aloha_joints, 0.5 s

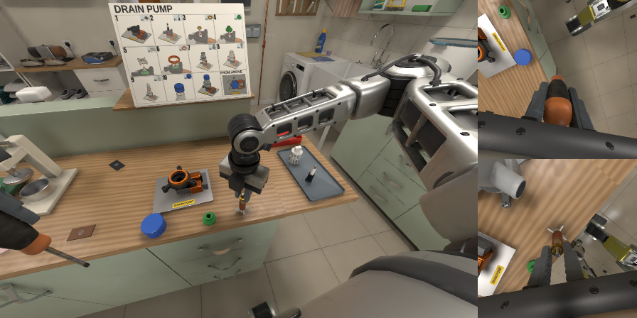R joints 96 40 -108 122 86 -75 131, 350 -125 87, 0 0 -100, -76 -65 0, 19. L joints 112 59 -79 131 -59 104 125, 280 200 287, -2 -1 -100, -74 67 1, 29. Torso joints 454. Base. Head -20 44. Camera 117 -28 471, 68 -25 -69, -34 -94 0
[1.955, 1.037, -1.373, 2.292, -1.034, 1.813, 2.184, 0.26, 1.678, 0.698, -1.882, 2.130, 1.510, -1.316, 2.289, 0.17, 0.454, 0.000, 0.000, 0.000, -0.350, 0.767]

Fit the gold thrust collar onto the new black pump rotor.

[1.959, 1.035, -1.371, 2.289, -1.030, 1.817, 2.184, 0.00, 1.749, 0.713, -1.836, 2.146, 1.605, -1.369, 2.275, 0.00, 0.453, 0.000, 0.000, 0.000, -0.348, 0.766]
